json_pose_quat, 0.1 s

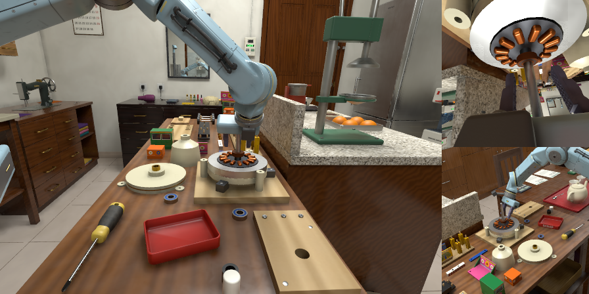R 719 -109 129, 33 43 -84, -79 62 1, 49. Base. Camera 323 -576 312, 53 79 -31, 84 -55 2
{"arm": {"position": [0.719, -0.109, 0.129], "rotation": [0.254, -0.418, 0.863, 0.127], "gripper": 0.049}, "base": [0.000, 0.000, 0.000]}

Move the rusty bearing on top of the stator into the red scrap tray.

{"arm": {"position": [0.725, -0.100, 0.108], "rotation": [0.253, -0.418, 0.863, 0.128]}}
